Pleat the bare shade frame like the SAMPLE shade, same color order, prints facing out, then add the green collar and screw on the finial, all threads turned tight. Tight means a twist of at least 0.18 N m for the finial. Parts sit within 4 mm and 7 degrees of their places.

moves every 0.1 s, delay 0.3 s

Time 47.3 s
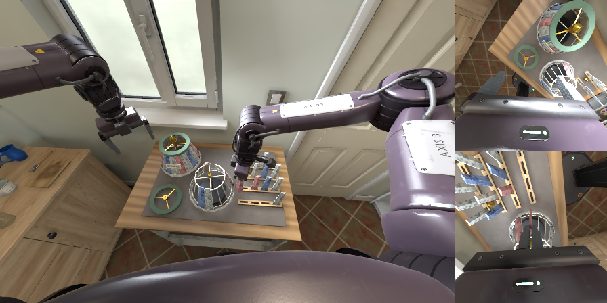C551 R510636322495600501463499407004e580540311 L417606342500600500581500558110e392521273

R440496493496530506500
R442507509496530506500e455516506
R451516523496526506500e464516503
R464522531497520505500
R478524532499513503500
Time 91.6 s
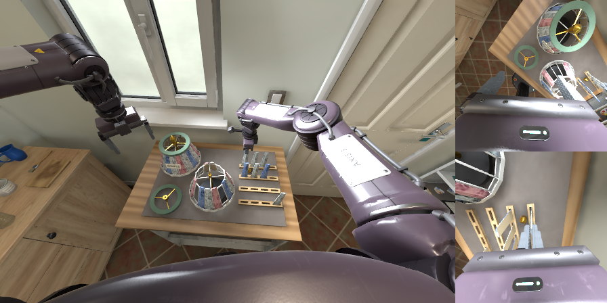C551 R525661378500600500507500600004e555559315 L417605342500600500581500558110e392521272

R481446497499511502500
R470445495498518502500
R460449493498526503500
R452456489497531503500e467483496
R448463486496532503500e461482493
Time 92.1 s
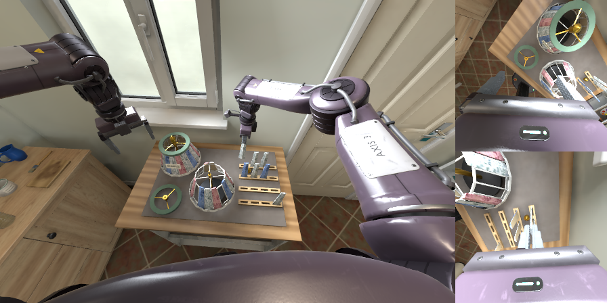C551 R517636378498600499523501597004e555545315 L417605342500600500581500558110e391521272

R445469482496533503500e462485491
R444475477496535503500e466491491
R444484471496535503500e472495492
R446494465495534504500e478500494
R453507460494533503500e488508498
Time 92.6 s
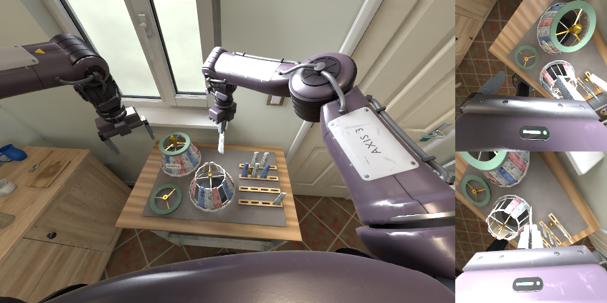C551 R487616370491599497576509565004e539535312 L417606342500600500581500558110e392521272

R463521456493533503500e499515503
R475534457494528503500e506521506
R489542464496521502500e510528507
R497543474497514501500
R500538484498508501500
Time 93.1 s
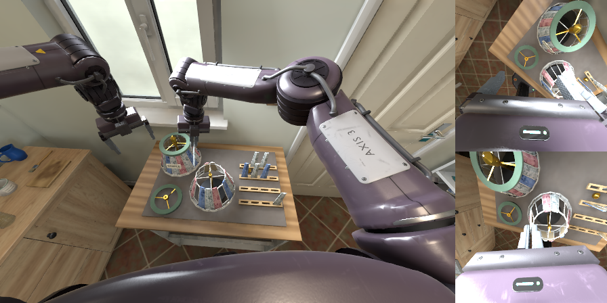C551 R463624349483598494598518509004e537539312 L418606342500600500581500558110e393521273

R500530491499504501500
R500523495500502500500
R499518498500501500500
R499516499
R499514499
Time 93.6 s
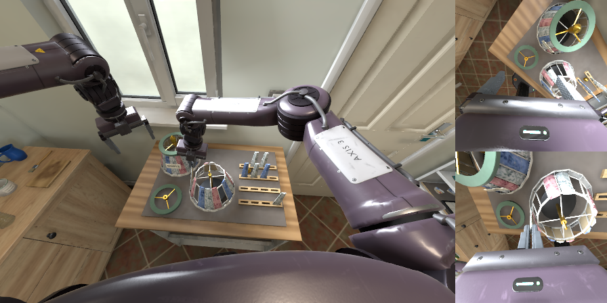C551 R461643341481598493598519494004e539552314 L417605342500600500581500558110e392521273

R499511499
R500507499
hold
R502500498
hold
